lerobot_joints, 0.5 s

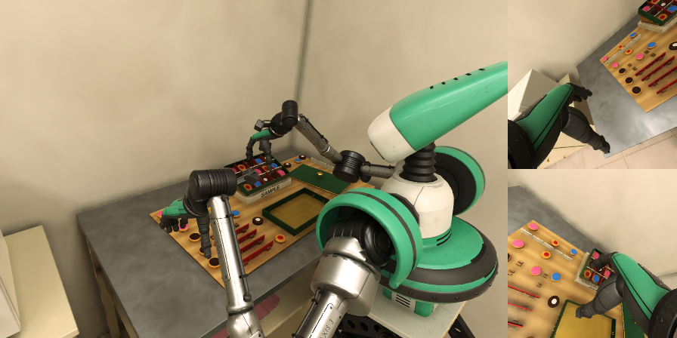R joints 81 1 -47 92 27 -114 54, 543 46 253, 0 0 -100, 100 -3 0, 89, tips 15 -6 124, 23 96 126, 6 100 125, -10 40 66, -22 39 60. L joints -26 60 77 132 85 -97 13, 334 429 246, 0 0 -100, -100 0 0, 96, tips 15 12 123, 21 -106 124, 4 -106 125, -13 -107 122, -28 -104 102. Torso joints 203. Base. Camera -130 683 689, 66 -60 -45, -65 -76 6
{"right_j1.pos": 81.3, "right_j2.pos": 1.4, "right_j3.pos": -47.0, "right_j4.pos": 92.0, "right_j5.pos": 27.0, "right_j6.pos": -114.2, "right_j7.pos": 53.9, "right_grip.pos": 93, "right_thumb_x.pos": 15.2, "right_thumb_y.pos": -6.2, "right_thumb_z.pos": 124.2, "right_index_x.pos": 23.1, "right_index_y.pos": 95.7, "right_index_z.pos": 125.8, "right_middle_x.pos": 6.1, "right_middle_y.pos": 100.1, "right_middle_z.pos": 125.3, "right_ring_x.pos": -9.8, "right_ring_y.pos": 40.2, "right_ring_z.pos": 66.5, "right_little_x.pos": -21.5, "right_little_y.pos": 38.6, "right_little_z.pos": 60.0, "left_j1.pos": -25.9, "left_j2.pos": 60.0, "left_j3.pos": 77.1, "left_j4.pos": 132.4, "left_j5.pos": 85.2, "left_j6.pos": -97.2, "left_j7.pos": 13.1, "left_grip.pos": 100, "left_thumb_x.pos": 15.0, "left_thumb_y.pos": 12.0, "left_thumb_z.pos": 123.1, "left_index_x.pos": 21.1, "left_index_y.pos": -105.7, "left_index_z.pos": 124.2, "left_middle_x.pos": 4.0, "left_middle_y.pos": -106.2, "left_middle_z.pos": 125.3, "left_ring_x.pos": -12.5, "left_ring_y.pos": -106.9, "left_ring_z.pos": 121.5, "left_little_x.pos": -28.1, "left_little_y.pos": -104.4, "left_little_z.pos": 102.2, "t1.pos": 203.4, "forward.pos": 0.0, "left.pos": 0.0, "turn_left.pos": 0.0}

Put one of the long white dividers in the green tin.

{"right_j1.pos": 87.9, "right_j2.pos": 23.2, "right_j3.pos": -55.9, "right_j4.pos": 99.5, "right_j5.pos": 41.7, "right_j6.pos": -112.9, "right_j7.pos": 69.4, "right_grip.pos": 47, "right_thumb_x.pos": 15.2, "right_thumb_y.pos": 18.7, "right_thumb_z.pos": 124.3, "right_index_x.pos": 23.9, "right_index_y.pos": 74.6, "right_index_z.pos": 125.7, "right_middle_x.pos": 6.0, "right_middle_y.pos": 76.4, "right_middle_z.pos": 125.4, "right_ring_x.pos": -9.8, "right_ring_y.pos": 40.3, "right_ring_z.pos": 66.2, "right_little_x.pos": -21.3, "right_little_y.pos": 38.6, "right_little_z.pos": 59.9, "left_j1.pos": -25.9, "left_j2.pos": 59.9, "left_j3.pos": 77.0, "left_j4.pos": 132.4, "left_j5.pos": 85.1, "left_j6.pos": -97.1, "left_j7.pos": 13.1, "left_grip.pos": 100, "left_thumb_x.pos": 15.0, "left_thumb_y.pos": 12.0, "left_thumb_z.pos": 123.1, "left_index_x.pos": 21.1, "left_index_y.pos": -105.7, "left_index_z.pos": 124.2, "left_middle_x.pos": 4.0, "left_middle_y.pos": -106.2, "left_middle_z.pos": 125.3, "left_ring_x.pos": -12.5, "left_ring_y.pos": -106.9, "left_ring_z.pos": 121.5, "left_little_x.pos": -28.1, "left_little_y.pos": -104.4, "left_little_z.pos": 102.2, "t1.pos": 204.3, "forward.pos": 0.0, "left.pos": 0.1, "turn_left.pos": 0.0}
